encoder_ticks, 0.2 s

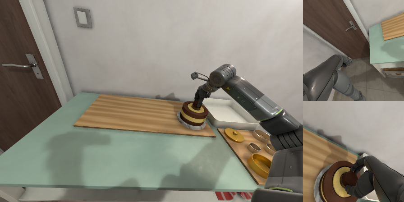R joints 131 87 -95 96 -115 90 -132, 467 -586 153, 0 0 -100, 71 -70 0, 39, tips 15 16 124, 24 69 125, 6 69 125, -10 41 59, -22 41 53. L joints 26 125 31 101 122 -87 26, 374 350 377, 0 0 -100, -100 0 0, 96, tips 15 12 123, 21 -106 124, 4 -106 125, -13 -107 122, -28 -104 102. Torso joints 147. Base. Head -32 21. Camera 185 -51 444, 70 -50 -52, -52 -85 12
3538,3041,969,3143,735,3067,550,39,15,16,124,24,69,125,6,69,125,-10,41,59,-22,41,53,2346,3470,2402,3191,3435,1058,2347,96,15,12,123,21,-106,124,4,-106,125,-13,-107,122,-28,-104,102,147,0,0,2048,1683,2284

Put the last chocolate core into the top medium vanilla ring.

3538,3040,969,3140,735,3067,549,23,15,21,124,23,67,125,6,66,124,-11,41,59,-21,41,53,2346,3471,2402,3192,3435,1058,2347,96,15,12,123,21,-106,124,4,-106,125,-13,-107,122,-28,-104,102,147,0,0,2048,1683,2284
